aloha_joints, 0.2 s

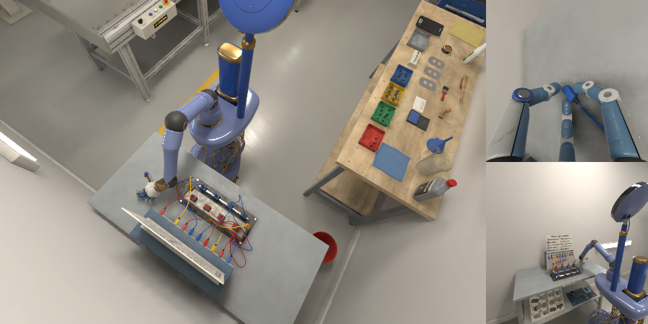R joints -10 52 3 98 89 -41 137, 660 -32 20, 52 -54 -67, -47 48 -75, 25, tips 0 -20 147, 17 10 147, -19 11 146. Torso joints 558. Base. Camera 665 532 1315, -35 -15 -92, -54 84 7
[-0.182, 0.902, 0.046, 1.710, 1.551, -0.718, 2.387, 0.18, 0.000, -0.020, 0.147, 0.017, 0.010, 0.147, -0.019, 0.011, 0.146, 0.558, 0.000, 0.000, 0.000]

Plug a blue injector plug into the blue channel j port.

[-0.183, 0.910, 0.044, 1.709, 1.541, -0.715, 2.399, 0.11, 0.000, -0.015, 0.147, 0.012, 0.007, 0.147, -0.015, 0.008, 0.147, 0.558, 0.000, 0.000, 0.000]
